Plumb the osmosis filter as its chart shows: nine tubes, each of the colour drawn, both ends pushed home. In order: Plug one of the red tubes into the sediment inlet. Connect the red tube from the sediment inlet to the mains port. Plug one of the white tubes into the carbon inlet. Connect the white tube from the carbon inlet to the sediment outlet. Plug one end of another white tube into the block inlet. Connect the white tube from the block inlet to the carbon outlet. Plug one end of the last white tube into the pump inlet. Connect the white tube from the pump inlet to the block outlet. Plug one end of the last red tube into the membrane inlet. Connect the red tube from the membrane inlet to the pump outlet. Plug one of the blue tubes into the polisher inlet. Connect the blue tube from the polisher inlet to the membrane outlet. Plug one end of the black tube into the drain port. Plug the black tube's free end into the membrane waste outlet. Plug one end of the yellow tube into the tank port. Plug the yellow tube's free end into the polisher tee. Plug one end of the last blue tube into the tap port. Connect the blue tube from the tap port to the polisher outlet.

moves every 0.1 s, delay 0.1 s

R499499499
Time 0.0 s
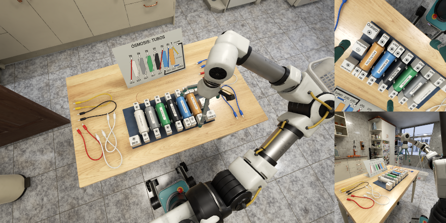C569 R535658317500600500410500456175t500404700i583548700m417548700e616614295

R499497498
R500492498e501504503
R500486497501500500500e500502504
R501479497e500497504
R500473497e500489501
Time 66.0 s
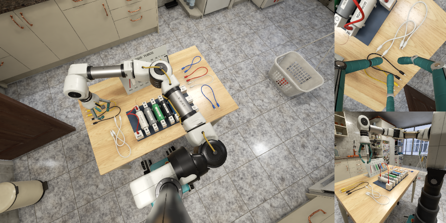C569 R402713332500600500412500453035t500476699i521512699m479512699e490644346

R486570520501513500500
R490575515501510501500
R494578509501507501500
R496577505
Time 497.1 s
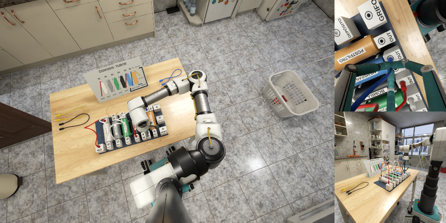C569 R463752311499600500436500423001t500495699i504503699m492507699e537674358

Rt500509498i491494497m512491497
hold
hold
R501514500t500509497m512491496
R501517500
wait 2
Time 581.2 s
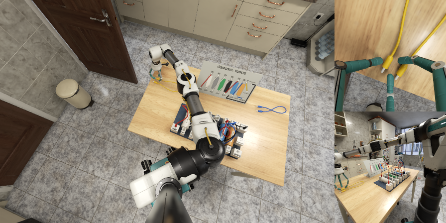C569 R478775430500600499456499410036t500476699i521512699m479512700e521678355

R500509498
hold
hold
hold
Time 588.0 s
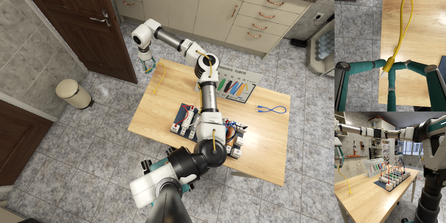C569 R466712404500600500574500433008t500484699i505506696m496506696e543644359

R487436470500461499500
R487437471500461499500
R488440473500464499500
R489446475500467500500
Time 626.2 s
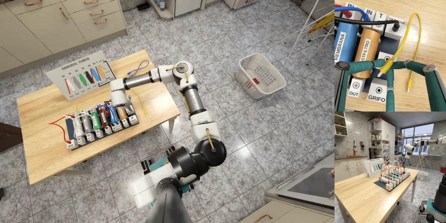C569 R428749357489592537598505517008t500483699i505505698m494504697e515654357

R497502496532498504500
R497505495531498504500
R496507495530498503500
R497508496526498503500
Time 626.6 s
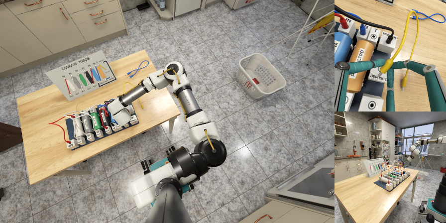C569 R428749359485575564598503521008t500483699i505505698m494504697e506654354

R498508497520499502500
R499505498513499502500
R500503498
hold
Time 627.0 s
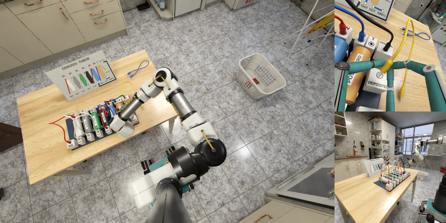C569 R427750360481557580597500523008t500483699i505505698m494504697e496658350

hold
hold
R499506501506499496500t500525491i496483495m505486496
R499512504511498492500t500527490i494481493m507484494
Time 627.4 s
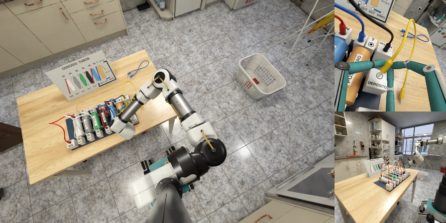C569 R427751360481555581597500523008t500483699i505505698m494504697e495659349

R498516505513497491500i495480493
R499514505510498494500
R500512503506499497500i496481494m505484495
R501509502
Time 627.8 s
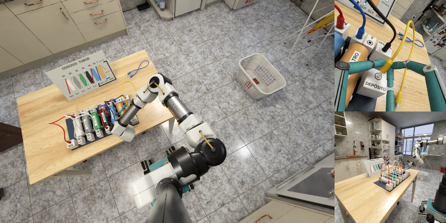C569 R427755362483546587596489525007t500482699i505504697m494503697e489663346

R500506500
R500504498
R501502495e497499498
R502502492e495497497
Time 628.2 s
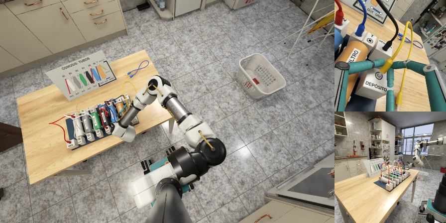C569 R427757363483544588596488525008t500482699i505504697m495503697e488665345

R503500490e491493495
R504500489e491492495
R504501489
R503502491t500528489i496482495m504484496
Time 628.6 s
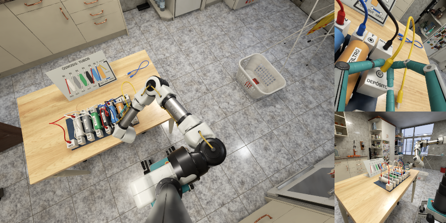C569 R428757361483544588596488525007t500482699i505504697m495503697e486663343

R503503493
hold
hold
hold
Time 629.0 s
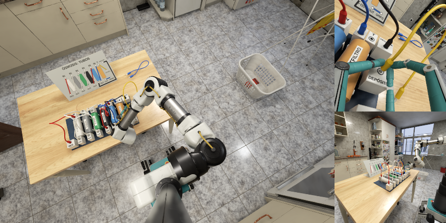C569 R428757360483544588596488524008t500482699i506504697m495503697e485663343

hold
hold
hold
hold
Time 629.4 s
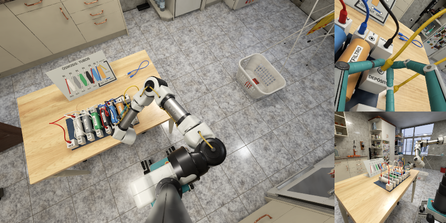C569 R428757360483544588596488524008t500482699i505504697m495503697e485663343

R501502496499500498500
R502503495499500497500
R502506495
R502508496
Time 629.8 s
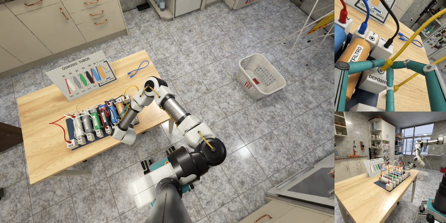C569 R428757359483544588596487524008t500482699i505504697m495503697e484663343

hold
R502505498
hold
hold
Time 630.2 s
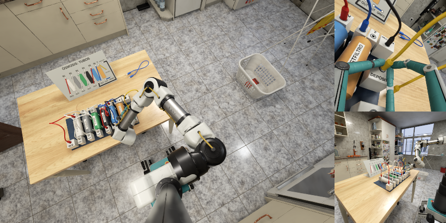C569 R428759359484544588596487524008t500482699i506504697m495503697e484664342

hold
hold
R502501498
R502499498t500531487i491484493m510489493
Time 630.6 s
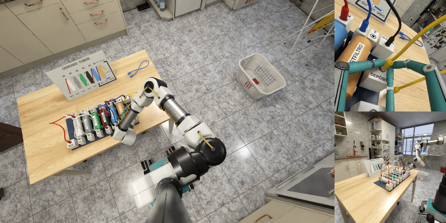C569 R428759359484544588596487524008t500482699i506504697m495503697e484664342

Rt500511496i497494498m503495498
R502499498t500499500i501500500m499500500
Rt500498500i502500500m499500500
Rt500498500i503500500m498501500
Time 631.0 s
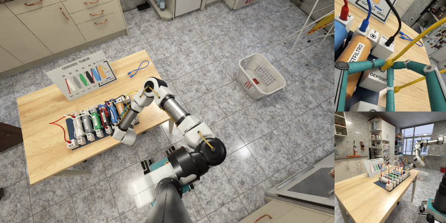C569 R429759359484544588596487525009t500481699i505505697m494503697e484664342

Rt500499500i503500500m498501500
R500498498m498501500
R498492499497500499500
R496486500492500498500
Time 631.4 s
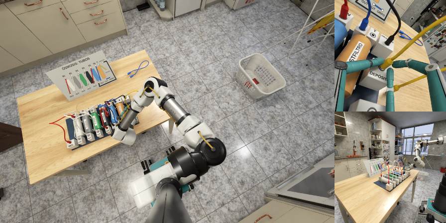C569 R429759358484545588596486525015t500478699i509506697m492504697e484664342

R495480502483500497500
R494477503474500495500t500501500
R494477505468500494500t500502500i502501501m498501501
R493480505465500494500t500503500i504502501m496502501
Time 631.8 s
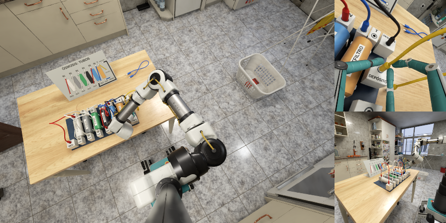C569 R428753359487566574595487528015t500479699i509506697m491505698e495653349

R494485505465500494500t500503500
R495490506465500494500t500501500i504502501m495503501
R496493507465499494500i504502501m496503501
R496495508465500494500m496503501
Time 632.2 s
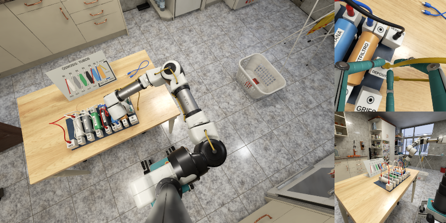C569 R426751359493589546595492531020t500481699i513508699m487507699e505650354

R496496508465500494500
R496497507466500495500t500502500i498499500m502499500
R497498504476499497500t500504500i497498500m504498500
R499498501487499499500i497498500
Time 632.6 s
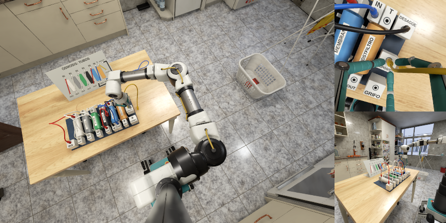C569 R426751359500600508595498532022t500482699i515509699m485509699e512656356

Rt500504500i497498500m504498500
Rt500504500i497498500m504497500
Ri497498500m504497500
Rt500504500i497498500m504497500
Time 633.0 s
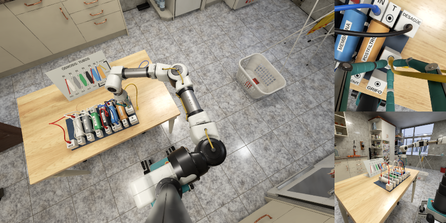C569 R425751359500600501594500533011t500488699i511506699m490506699e512659356

Rt500504500i497498500m504498500
Ri496498500m504498500
Rt500504500i496498500m505498500
Rt500504501i495498500m505497500
